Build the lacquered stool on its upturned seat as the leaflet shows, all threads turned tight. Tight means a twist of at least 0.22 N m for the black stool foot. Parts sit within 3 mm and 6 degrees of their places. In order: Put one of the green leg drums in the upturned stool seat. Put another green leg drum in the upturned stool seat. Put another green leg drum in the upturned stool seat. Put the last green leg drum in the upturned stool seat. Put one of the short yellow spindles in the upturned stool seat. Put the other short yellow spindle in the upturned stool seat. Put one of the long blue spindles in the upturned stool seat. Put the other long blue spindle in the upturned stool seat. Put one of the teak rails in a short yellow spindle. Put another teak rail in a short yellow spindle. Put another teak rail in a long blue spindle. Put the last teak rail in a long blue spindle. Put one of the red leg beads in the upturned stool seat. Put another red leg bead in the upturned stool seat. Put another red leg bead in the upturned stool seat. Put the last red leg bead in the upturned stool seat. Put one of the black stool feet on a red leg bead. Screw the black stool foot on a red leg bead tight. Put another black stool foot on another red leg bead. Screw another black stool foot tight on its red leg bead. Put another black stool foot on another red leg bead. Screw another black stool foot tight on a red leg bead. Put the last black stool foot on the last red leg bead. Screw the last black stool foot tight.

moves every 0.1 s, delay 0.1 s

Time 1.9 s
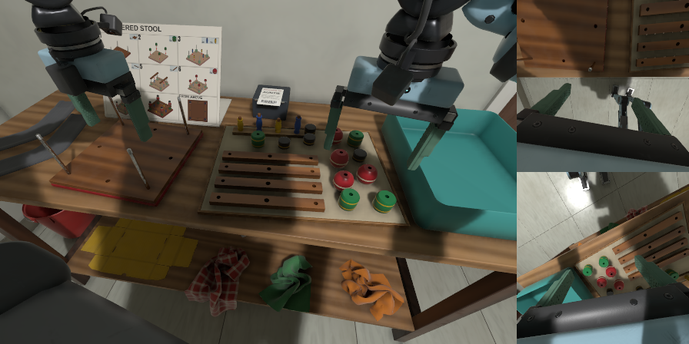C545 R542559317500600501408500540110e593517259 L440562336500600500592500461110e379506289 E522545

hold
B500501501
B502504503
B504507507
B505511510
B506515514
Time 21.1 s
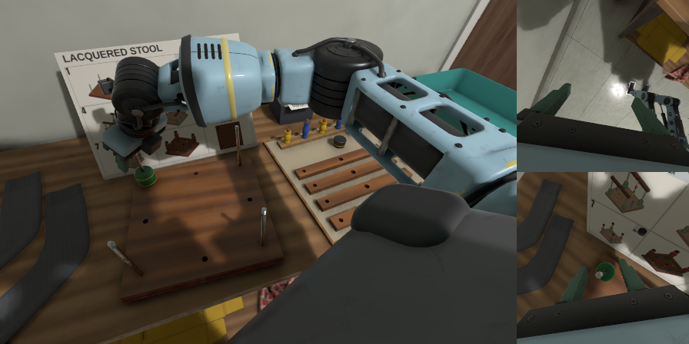C547 R431588346455587522545500589056e533541336 L366580179500600500579500562110e402557120 E461547

R522455509500504499500e518476503 Le501498498
R534465514500506500500e530482506
R543477518500509501500
R549490519500511500500
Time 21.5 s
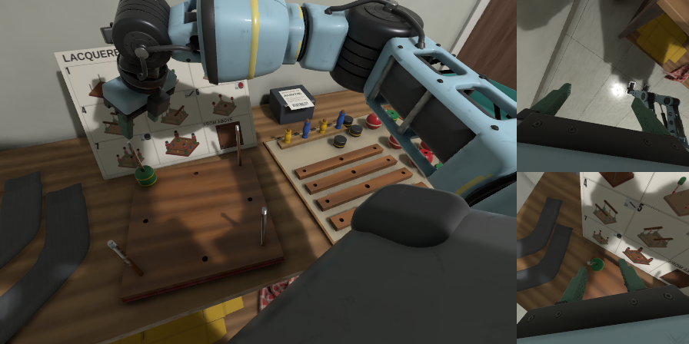C547 R443570351457587525551500586056e541530338 L366580179500600500579500562110e402557119 E461547

R551498520500513499500
R551503521500515499500
R551506521500516500500
R551507521500516500500e541503498
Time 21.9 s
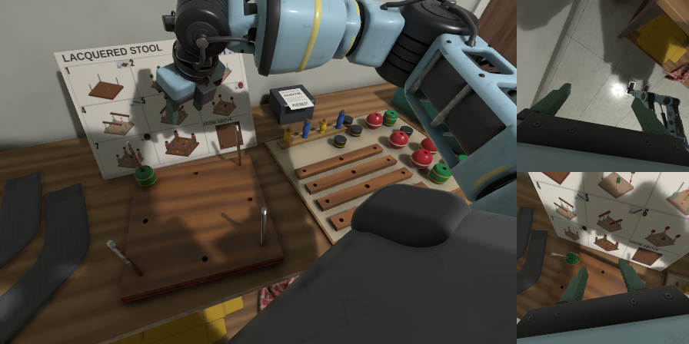C547 R467570360464587534570500572056e564531339 L366580179500600500579500562110e402557119 E461547

R552508521500515500500e539502495
R551508520500515500500e538505494
R551509519499516499500e537506492
R552507520500516499500
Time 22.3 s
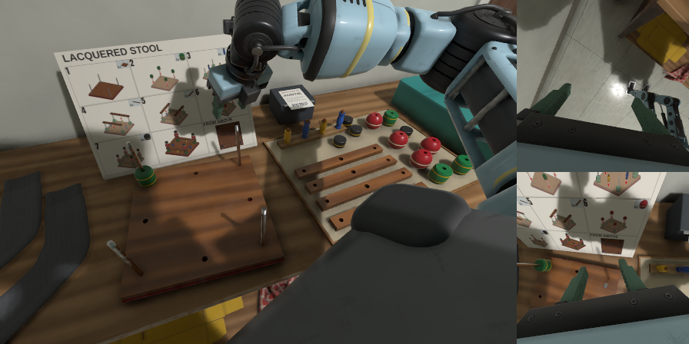C547 R487573368471587541583501556056e578532337 L366580179500600500579500562110e402557119 E461547

R552508520500516500500
R551508520500516500500
R552508520500516499500
R552508520500515499500
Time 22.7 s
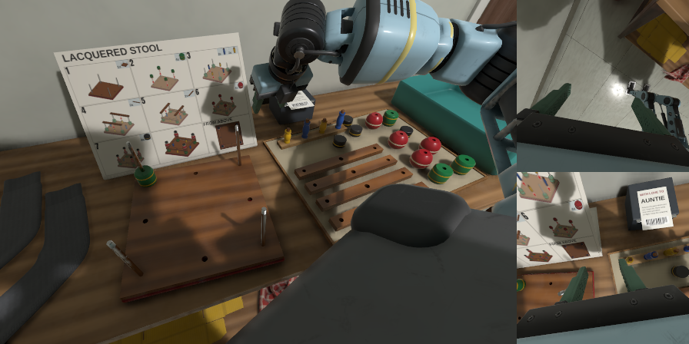C547 R510576376482587546594501535056e593535332 L366579179500600500579500562110e402557119 E461547

R552507520500515500500
R552507520500516500500
R552508519500516500500
R552508519501516500500
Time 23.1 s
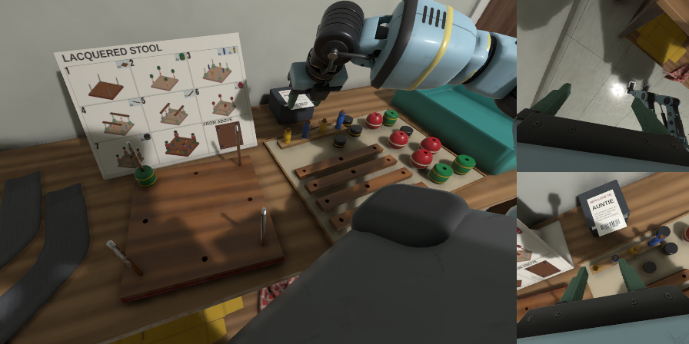C547 R533579385493587549599501512056e605539326 L366579179500600500579500562110e402557119 E461547

R552508519501516499500
R552507519500516499500
R552507519500516500500
R551508519500516500500
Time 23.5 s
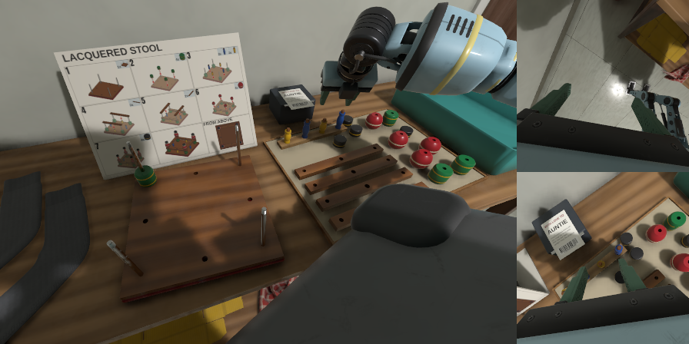C547 R559583394507587549599501485056e615541318 L366579179500600500579500562110e402557119 E461547

R552508519500516500500
R552508519500515499500
R552507518501515499500
R552508518501515500500
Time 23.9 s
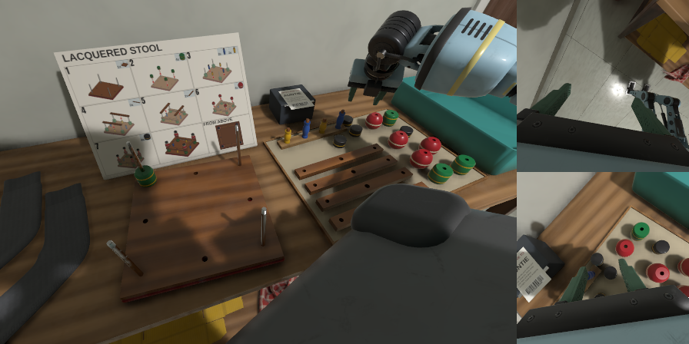C547 R578587400517587546594500466056e618542315 L366579179500600500579500562110e402557119 E461547

R551509518500513500500
R548510517500511499500
R541512515501508500500
R533515512500506500500
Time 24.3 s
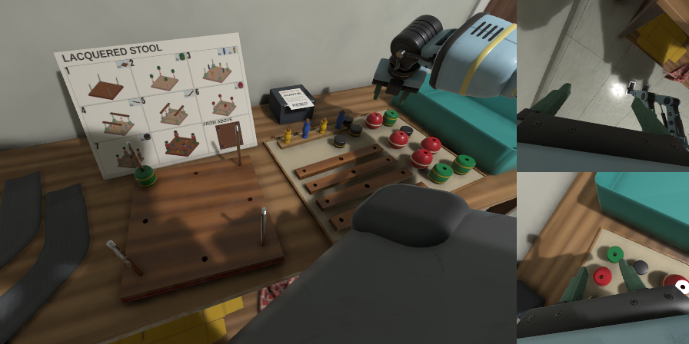C547 R602591408526587543585501448056e619542314 L366579179500600500579500562110e402557119 E461547

R522515508500504499500
R512514505
R505508502
hold
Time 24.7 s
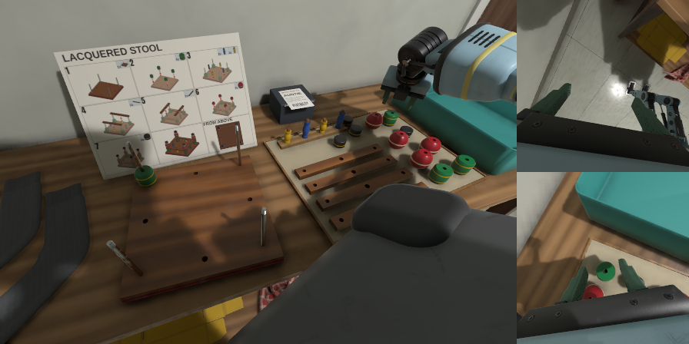C547 R609597411528587542583500445056e618543315 L366579179500600500579500562110e402557119 E461547

hold
hold
hold
R500510500
R500520500
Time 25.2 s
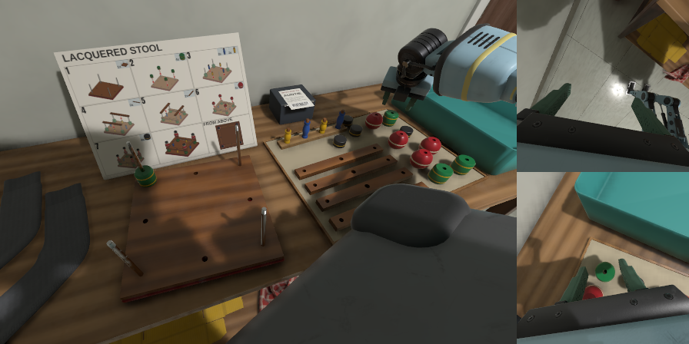C547 R609598411528586542583500445056e618543315 L366580179500600500579500562110e402557119 E461547

R500524500500501501500
R500522500
R500518500500500500500
R500513500
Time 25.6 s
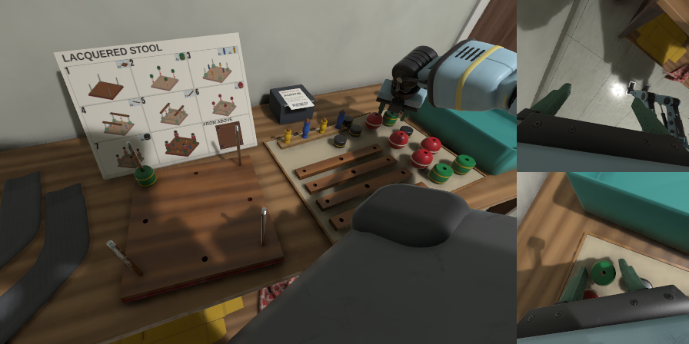C547 R609608411528587542583500444056e617544316 L366579179500600500579500562110e402557119 E461547

R500507500
hold
hold
R500499500500500500460
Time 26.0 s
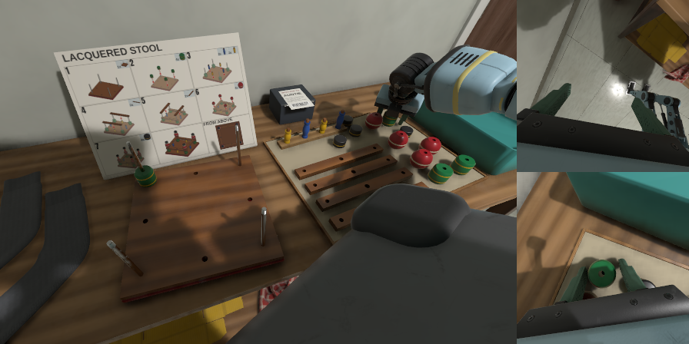C547 R609610411528587542583500444056e617545316 L366579179500600500579500562110e402557119 E461547

R500499500500500500460
R500500500500500500460
R500500500500500500460
hold
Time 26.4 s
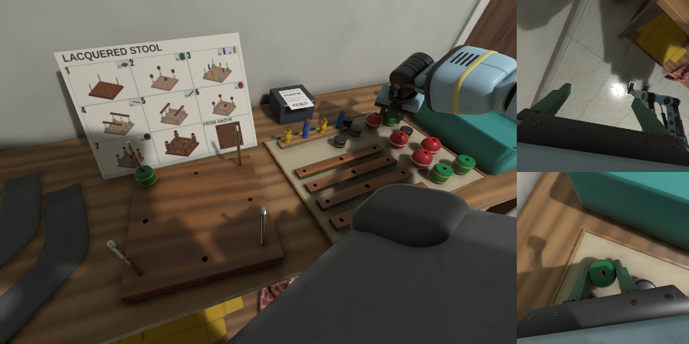C547 R609610411528587542583500444040e617545316 L366579179500600500579500562110e402557119 E461547

hold
R499488500
R498475499
R492462495500499500500
R484456491500498500500
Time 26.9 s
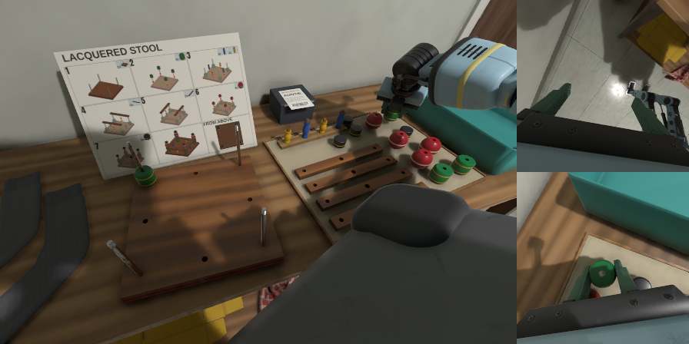C547 R608602410528587542583500444040e618544315 L366579179500600500579500562110e402557119 E461547

R474458486500496500500
R465466482500494500500
R459475479500492500500
R455481477500490500500
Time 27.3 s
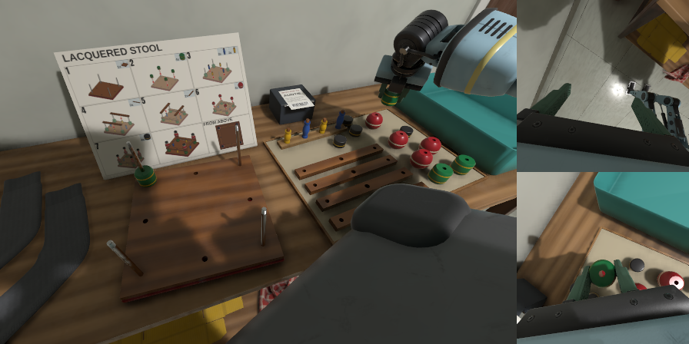C547 R596586404524586544587501451040e620542312 L366579179500600500579500562110e402557119 E461547

R452487475499489500500
R451491474499488500500
R450494474499488500500
R450494475499488501500
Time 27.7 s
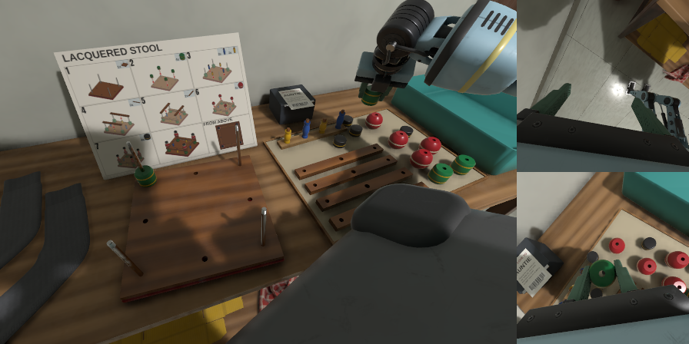C547 R572580392516586548595500468040e620541313 L366579179500600500579500562110e402557119 E461547

R451494475499488500500
R450494474500488500500
R451494474500488500500
R451494474500488500500e483496515 Le500500499
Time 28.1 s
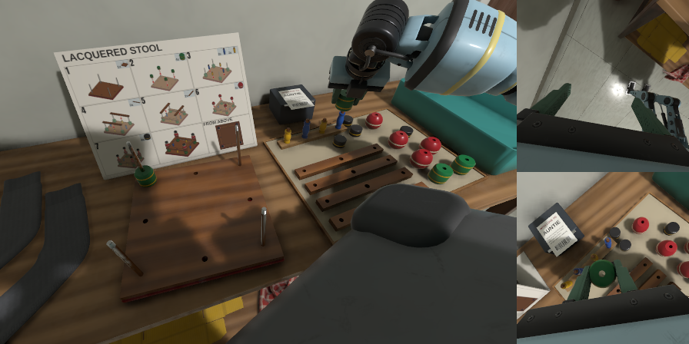C547 R553577382508586550599500483040e616541317 L366579179500600500579500562110e402557119 E461547

R451494474499488500500
R450492474499488501500
R450494474499488500500
R451493474500488500500
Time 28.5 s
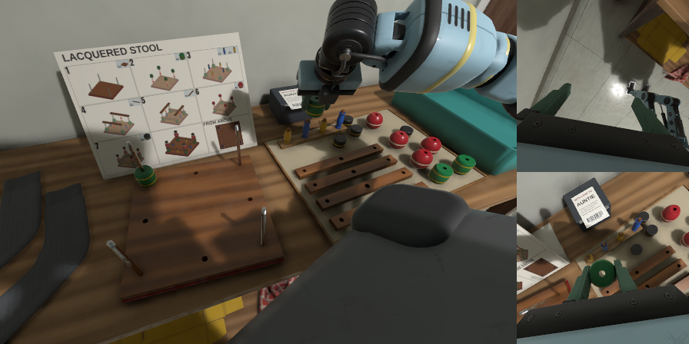C547 R532574371499587550600500501040e608540324 L366579179500600500579500562110e402556119 E461547

R452493474500488500500
R453493474500489501500
R458494477500491501500e469493514
R465495481500494500500
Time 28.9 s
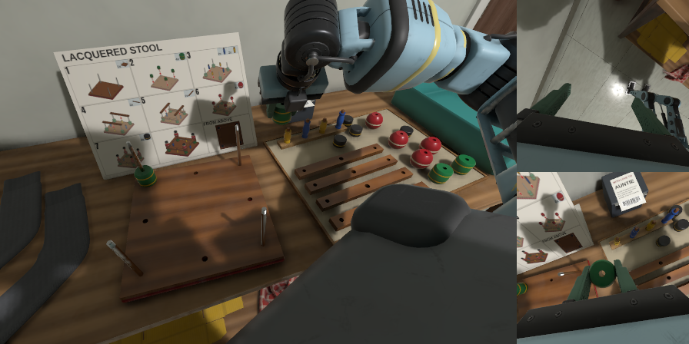C547 R509571359490587549598500519040e591538334 L366579179500600500579500562110e402556119 E461547

R473496486500496500500
R482498491
R492499496499499500500
hold
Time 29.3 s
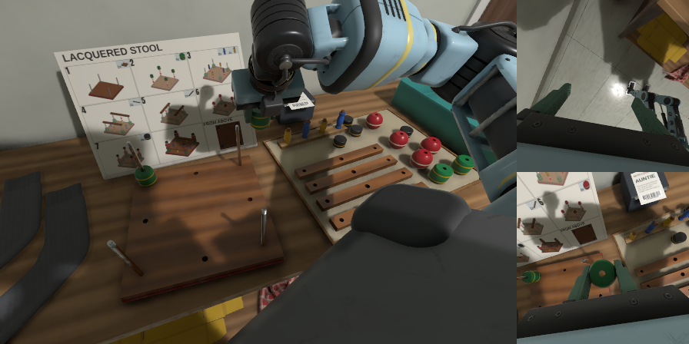C547 R501570355489587548597500523040e583537336 L366580179500600500579500562110e402556119 E461547

R500500500
hold
hold
R492500504
R484501507
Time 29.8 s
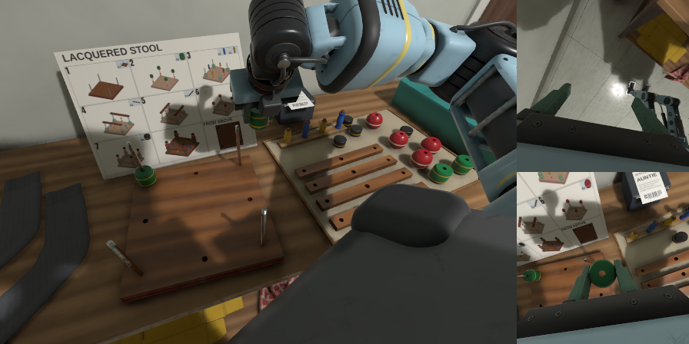C547 R500570355488587548597500523040e581537337 L366579179500600500579500562110e402556119 E461547

R479502510
R478502511
R481505509
R485507507
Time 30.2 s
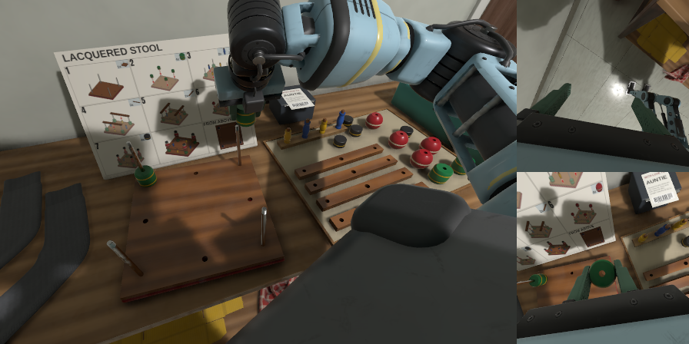C547 R491571359489587548597500523040e573537339 L366579179500600500579500562110e402556119 E461547

R491509504
R497509501
R500509500
R501509500
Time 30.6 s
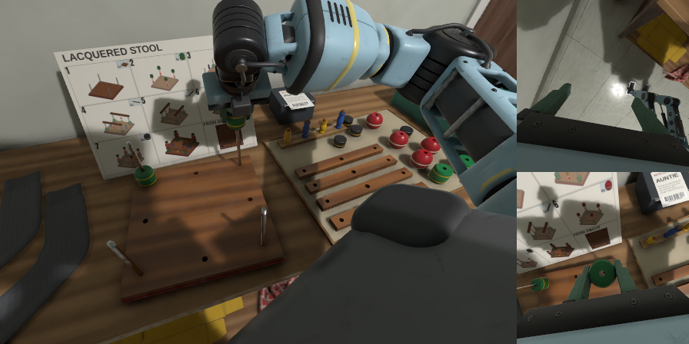C547 R488574361489587548597500523040e571539339 L366579179500600500579500562110e402556119 E461547

hold
hold
hold
R500513500
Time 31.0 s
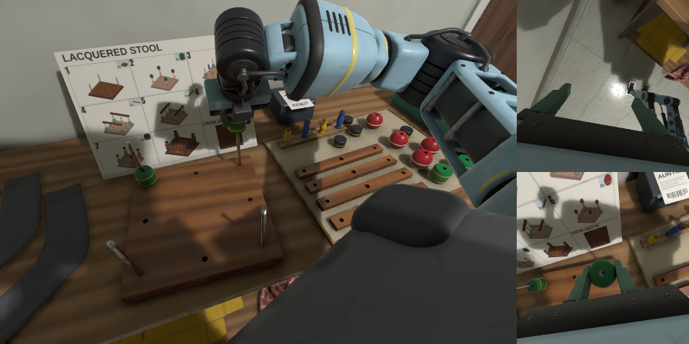C547 R488576361488587548597500523040e571540339 L366579179500600500579500562110e402556119 E461547

R500527500e502508500
R500536500
R500536500
R500536500
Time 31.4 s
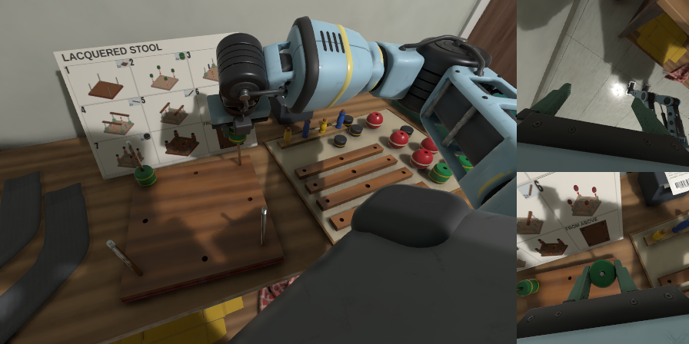C547 R488586361489587548597500523040e572543339 L366579179500600500579500562110e402556119 E461547

R500536500
R500530499
R500523499
R500516500
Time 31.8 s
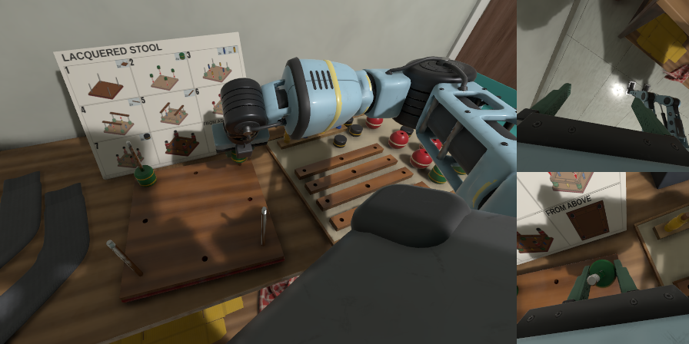C547 R488601361489587548597500523040e572550339 L366579179500600500579500562110e402556119 E461547

R500511500500499500516
hold
R501501500500500500500
R500500500
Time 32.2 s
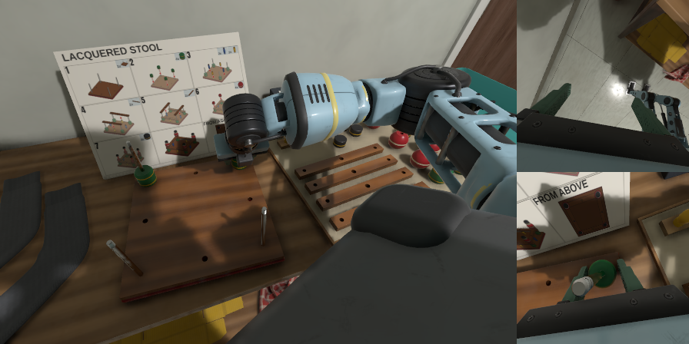C547 R488606361488587548597500524056e572552338 L366579179500600500579500562110e402556119 E461547

hold
hold
hold
R500488500e500490501
R500475500
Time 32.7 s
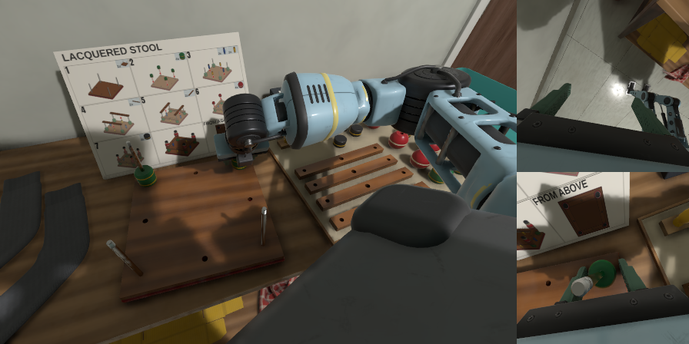C547 R488604361488587548597500524056e572550339 L366579179500600500579500562110e402556119 E461547

R500461500
R500453500
R502447500
R506448500
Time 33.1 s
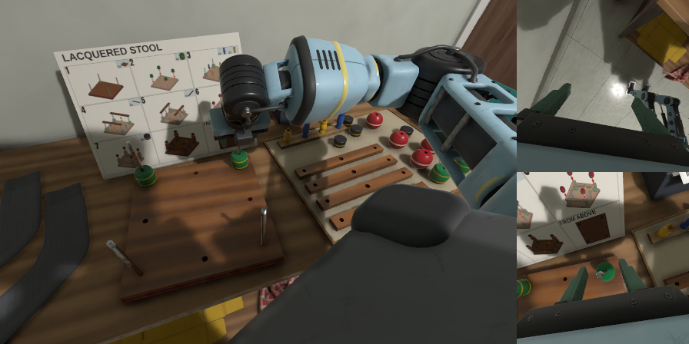C547 R488588361488587548597500524056e572545339 L366579179500600500579500562110e402556119 E461547

R517453500500501500500
R529461500500502500500e525481494
R542474500500503500500e536488490 Le500500500
R550488500500504500500
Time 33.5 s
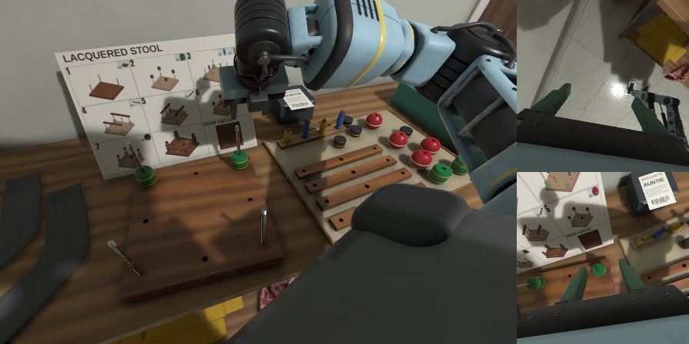C547 R498570361488587549598501522056e578538338 L365580179500600500579500562110e402557119 E461547

R553501500500504499500
R553504500500505500500
R553510499500505500500
R552512499500505500500
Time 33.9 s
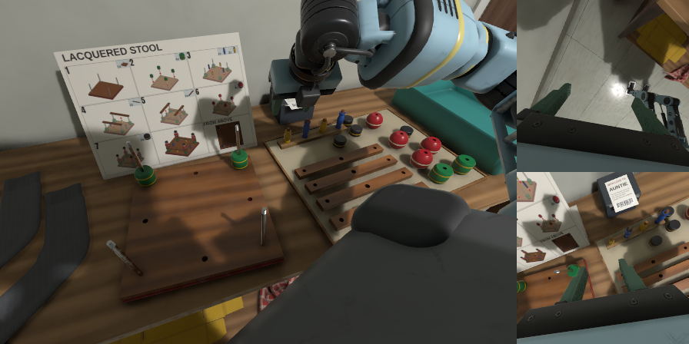C547 R524570360492587549599501515056e603539327 L366579179500600500579500562110e402556119 E461547

R552513499500505499500
R552513500500505499500
R553513500500505500500
R553513499500505500500
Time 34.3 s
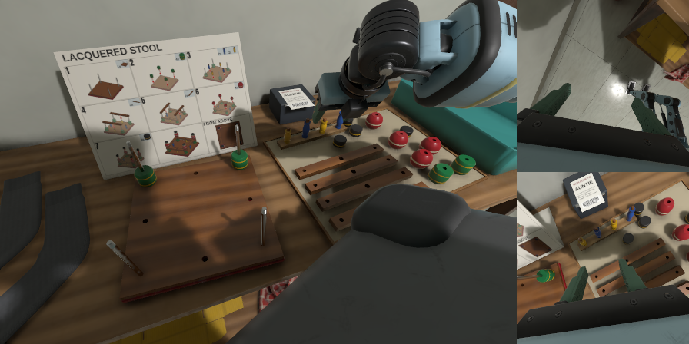C547 R543575360496587550600500508056e617540316 L366579179500600500579500562110e402556119 E461547

R552513499500505500500e534503455
R552512500500506500500e529505455
R552512500500506500500
R552513499500505500500
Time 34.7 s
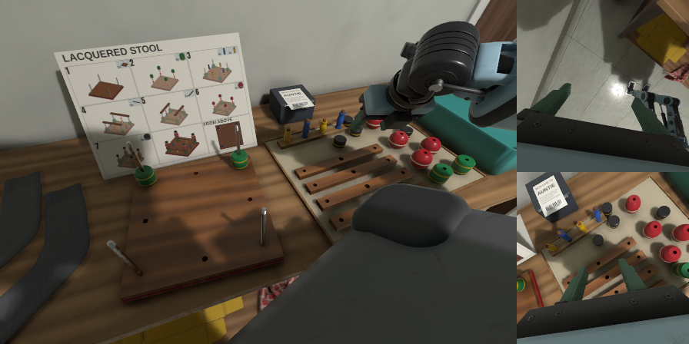C547 R566580359499586550600501500056e632542296 L366580179500600500579500562110e402557119 E461547

R553513499500505500500
R552512499500505500500e513502458
R552512500500505500500e510503461
R552513500500505500500e507503465
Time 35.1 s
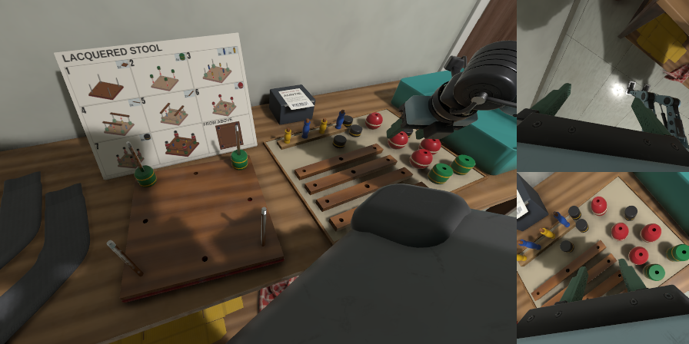C547 R589586359503586550600501493056e639542276 L366580179500600500579500562110e402556119 E461547

R552512499500505500500e505502468
R552512499500505499500e503502472
R551512499500505499500e502501476
R550512500500504500500e501502480
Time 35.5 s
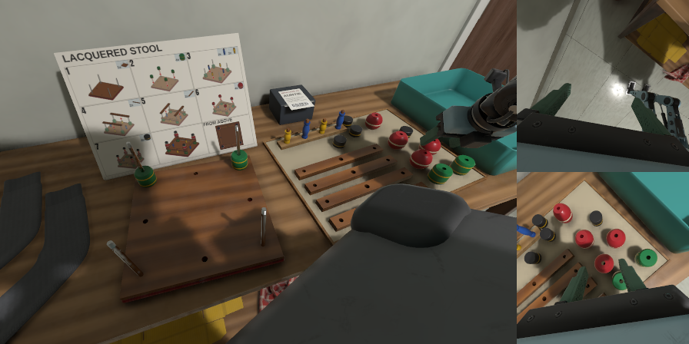C547 R612591358507587550599500485056e642543262 L366580179500600500579500562110e402556119 E461547

R545511500500503500500e501502483
R538510499500503500500e500503489
R528506500e500502493
R519504500
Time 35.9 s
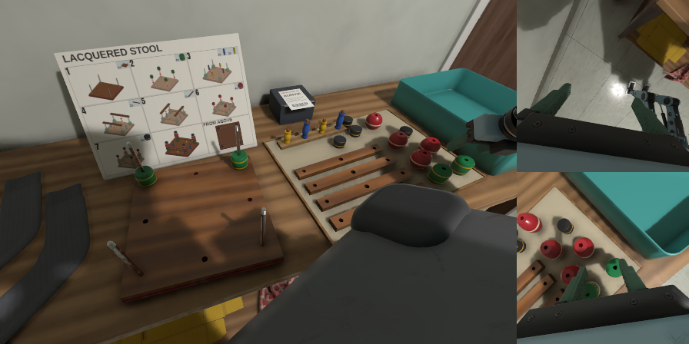C547 R632596358509587549598501481056e642544255 L366580179500600500579500562110e402557119 E461547

R509502500
hold
hold
hold
hold
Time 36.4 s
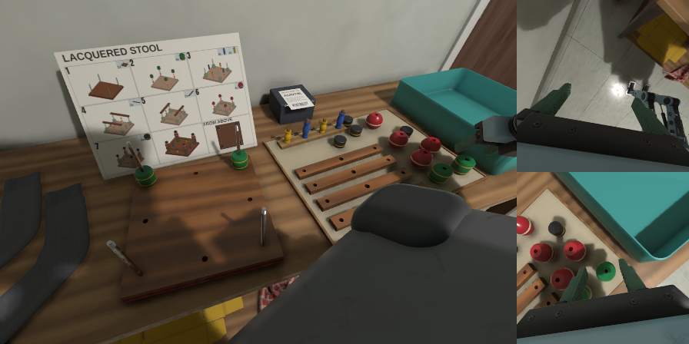C547 R634597358509586549598501481056e642544254 L366580179500600500579500562110e402556119 E461547

R500511500
R501521500500501500500
R501525501
R500523501e500507501
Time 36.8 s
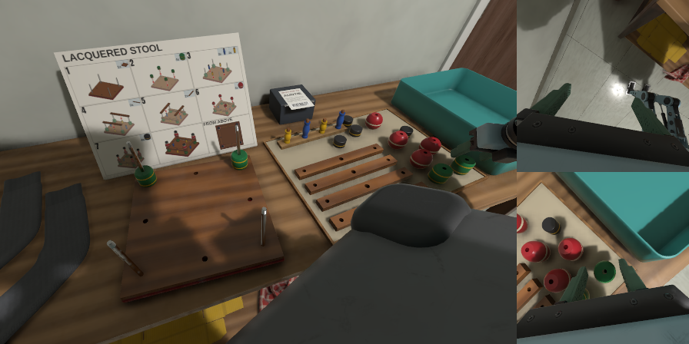C547 R634603358510586549598501480056e642545255 L366580179500600500579500562110e402556119 E461547

R500518500e500507500
R500513499e500504499
Re500502499
R500502499
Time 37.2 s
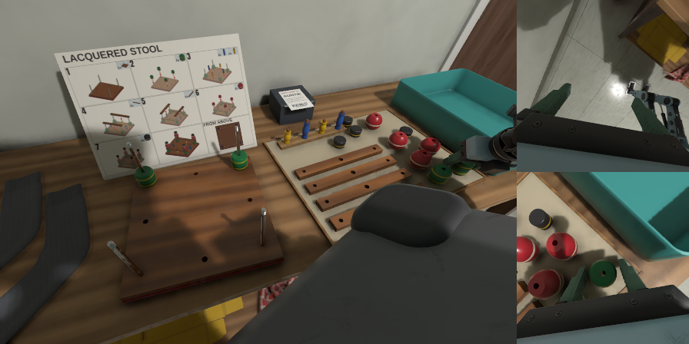C547 R634610358510586549598501480056e641548256 L366580179500600500579500562110e402556119 E461547

hold
R500501500500500500460
R500501500500500500460
R500500500500500500460
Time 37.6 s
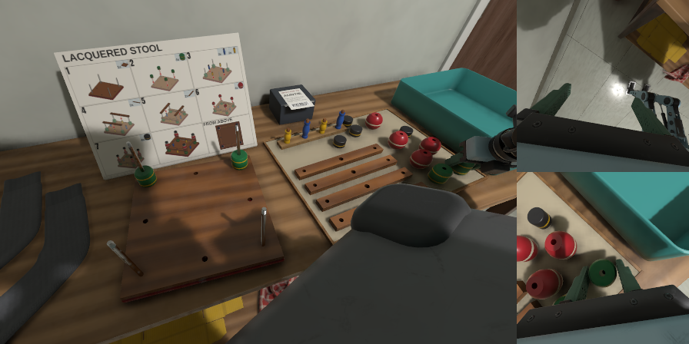C547 R634610358510586549598500480041e641548256 L366580179500600500579500562110e402557119 E461547

R500499500500500500490
R500500500500500500490
R500500500500500500490
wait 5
R500488500
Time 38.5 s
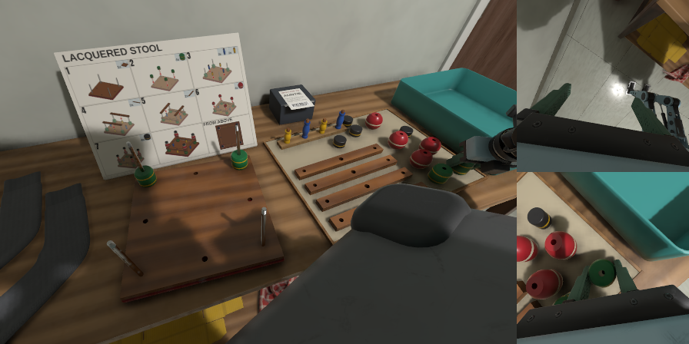C547 R634610358510586549598501480040e641548256 L366580179500600500579500562110e402557119 E461547

R497475501
R488466503500499500500e500493503
R476462507500498500500e500494509
R463468509500496500500e500494515
